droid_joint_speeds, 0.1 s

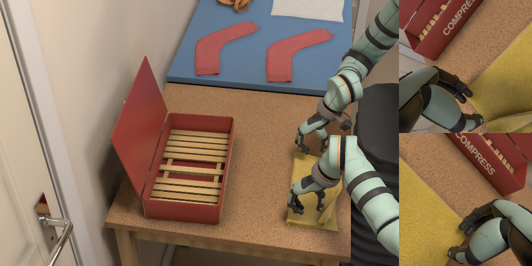R joints 27 13 -65 119 58 -140 128, 265 13 57, -24 0 -97, 97 0 -24, 28, tips 13 19 105, 18 60 105, 3 60 105. L joints 2 53 -37 140 52 -103 91, 265 222 57, -24 0 -97, -97 0 24, 28, tips 13 -19 105, 18 -60 105, 3 -60 105. Torso joints 314. Base. Camera 303 1125 1039, 18 -74 -65, -98 -21 -4

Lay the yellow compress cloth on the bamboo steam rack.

[0.29, 0.25, -0.34, -0.28, -0.73, 0.87, -0.16, 0.65, 0.000, 0.000, 0.000, 0.000, 0.000, 0.000, 0.000, 0.000, 0.000, 0.01, -0.14, -0.16, -0.42, -0.82, 0.70, -0.33, 0.64, 0.000, 0.000, 0.000, 0.000, 0.000, 0.000, 0.000, 0.000, 0.000, 0.000, 0.000, 0.000, 0.00]
